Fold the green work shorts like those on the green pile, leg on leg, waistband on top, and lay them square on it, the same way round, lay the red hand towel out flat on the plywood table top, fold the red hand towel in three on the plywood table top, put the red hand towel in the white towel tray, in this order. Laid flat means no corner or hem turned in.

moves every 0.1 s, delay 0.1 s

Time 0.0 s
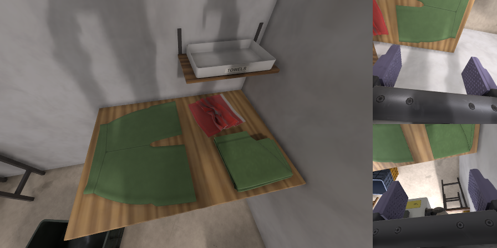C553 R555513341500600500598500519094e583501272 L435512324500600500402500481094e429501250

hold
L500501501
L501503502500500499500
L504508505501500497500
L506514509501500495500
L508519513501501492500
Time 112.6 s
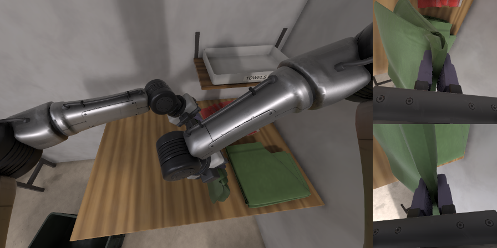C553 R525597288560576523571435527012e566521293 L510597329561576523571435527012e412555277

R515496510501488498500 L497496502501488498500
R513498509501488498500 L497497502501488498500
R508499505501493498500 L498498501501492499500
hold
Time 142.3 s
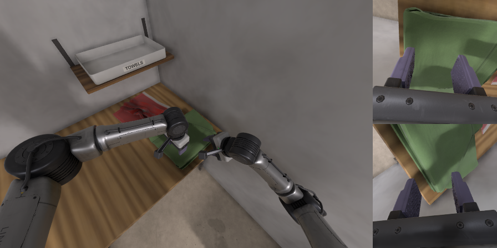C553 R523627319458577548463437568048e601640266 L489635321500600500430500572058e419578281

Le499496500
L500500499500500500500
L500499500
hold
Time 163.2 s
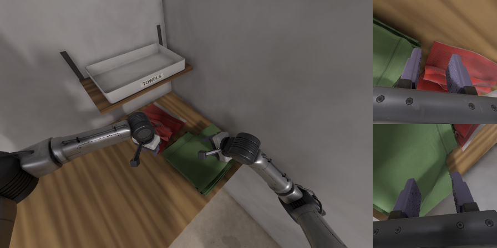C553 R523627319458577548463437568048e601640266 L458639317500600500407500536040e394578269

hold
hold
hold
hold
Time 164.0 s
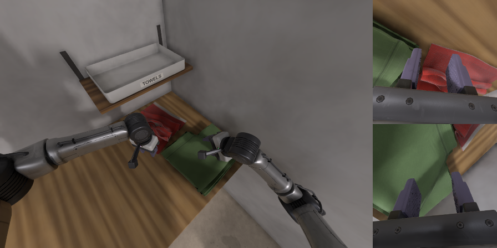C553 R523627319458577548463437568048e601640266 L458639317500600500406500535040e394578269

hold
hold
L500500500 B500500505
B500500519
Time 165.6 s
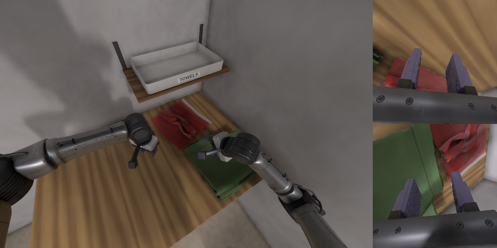C553 R523627319458577548463437568048e601640266 L458639317500600500407500535040e394578269

hold
L494503503500493499500
L487507506500486498500
L484509507500484498500
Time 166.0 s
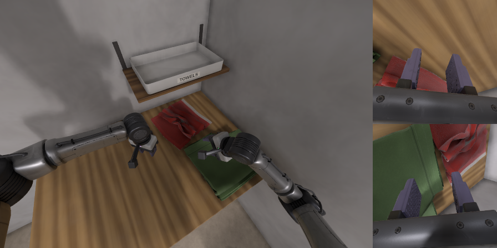C553 R523627319458577548463437568048e601640266 L456640318501600500403501526040e392579268

L485508507500484498500
L485507508501484498500
L485508508501483498497
L485508507500483498500
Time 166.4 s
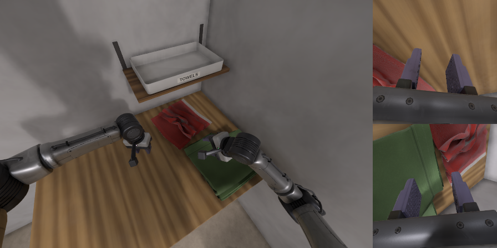C553 R523627319458577548463437568048e601640266 L449644321504600501400504501040e389582265

L485508507500484498500
L485508507500484498500
L485508507500484498500e495501496
L485507508501484498500
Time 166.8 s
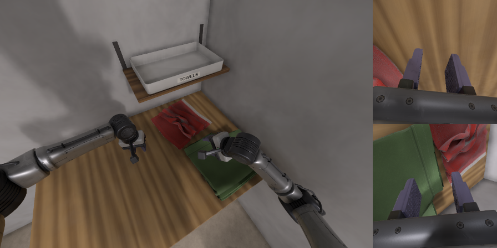C553 R523627319458577548463437568048e601640266 L443647324507600502403507476037e387584263

L485507508501484498500
L485508507500484498500
L486508506500485498500
L491505504500491499500
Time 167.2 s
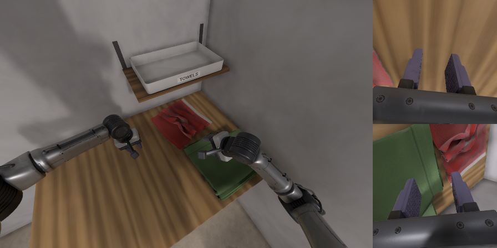C553 R523627319458577548463437568048e601640267 L436650328509599505412510454037e385586261

L497501502500497500500
hold
hold
hold
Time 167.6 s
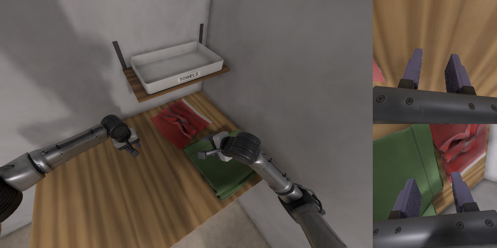C553 R523627319458577548463437568048e600640267 L435651328509599505413510452037e385586261

hold
hold
L501500500
hold
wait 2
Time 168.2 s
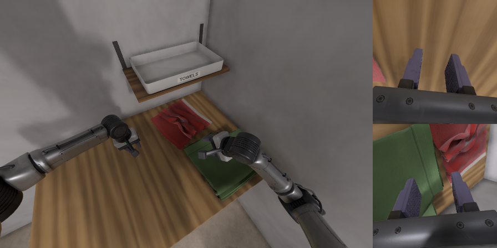C553 R523627319458577548463437568048e601640267 L436651328509599505413510452037e385586261

R499500500
R496502501498501501500e498498502
R490504502495503502500e495497506
R483506502491504503500e490496511
R476509502488506504500e485494516
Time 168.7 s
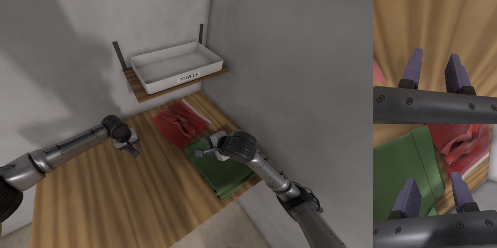C553 R518629319457579544467441574048e598639269 L436651328509599505413510452037e385586261

R471511503485509504500e482492520
R467512503482511504500e478488524
R464513502481513502500e476485526
R462514501480515500500e473481528
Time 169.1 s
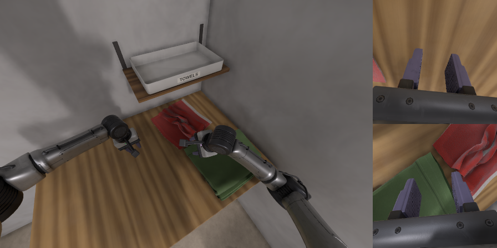C553 R504634321459587529483461591048e589634279 L436651328509599505413510452037e385586261

R463514501480517497500e471477529
R466513501482520495500e470474529
R470513502484523493500e470471527
R475512504486525490500e470469525
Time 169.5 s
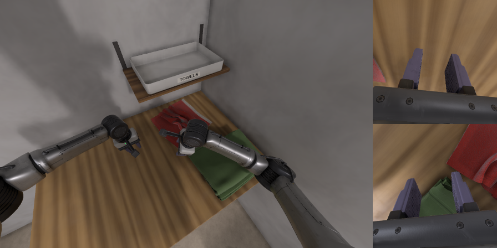C553 R489641321473595514511488599048e576623292 L436651328509599505413510452037e385586261

R480509506489526489500e471466523
R485507508493526489500e473467519
R491505511496526489500e475468516
R495503513498525489500e478469513
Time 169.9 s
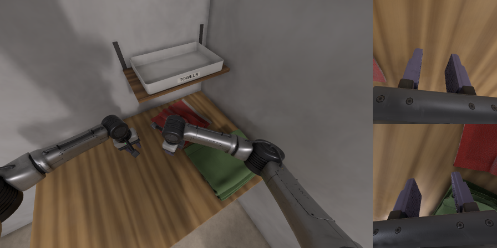C553 R482645326497600509551494586048e564609300 L436651328509599505413510452037e385586261

R498500513501523490500e481471511
R500498512502520492500e484476508
R502498511502516494500e489482505
R502497509502512496500e491485504
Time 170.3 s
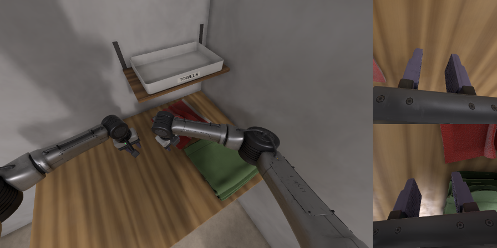C553 R482644330510599510570486570048e556599304 L436651328509599505413510452037e385586261

R501498505502507497500
hold
R500500500
hold
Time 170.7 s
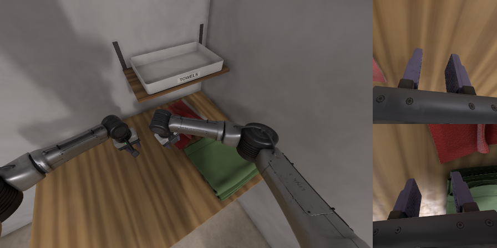C553 R482643332513598511574483565048e555596304 L436651328509599505413510452037e385586261

hold
hold
R500500499 B501500500
R501500497 B502501500
R502500497 B504501500
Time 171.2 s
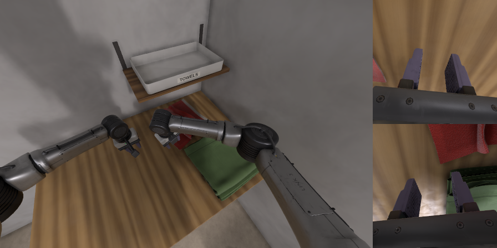C553 R482643331513598511574483565048e555596304 L436651328509599505413510452037e385586261

R502500495 B506501500
R504500494 B507503500
R504500493 B508504500
R504500490 B510503500
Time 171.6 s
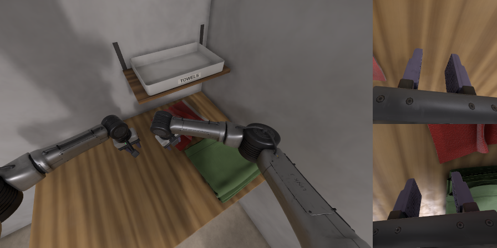C553 R484643329513598512574483565048e557597305 L436651328509599505413510452037e385586261

R506500490 B511503500
R508500490 B512504500
R507500488 B513505500
R506500487 B514505500
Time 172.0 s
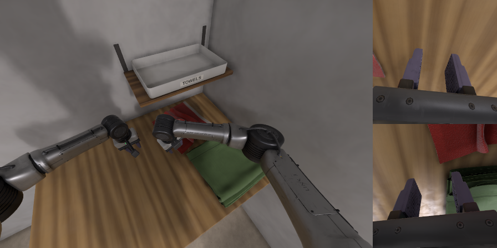C553 R487644324513598512574483565048e561598305 L436651328509599505413510452037e385586262

R506500487 B515505500
R509500487 B515505500
R509500487 B515505500
R508500486 B515505500
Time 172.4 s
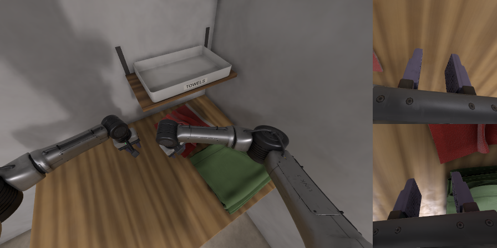C553 R490643318513598512574483565048e565600304 L436651328509599505413510452037e385586262

R507500486 B515505500
R507500486 B515505500
R507500487e508499500 B515505500
R508500487 B514505500
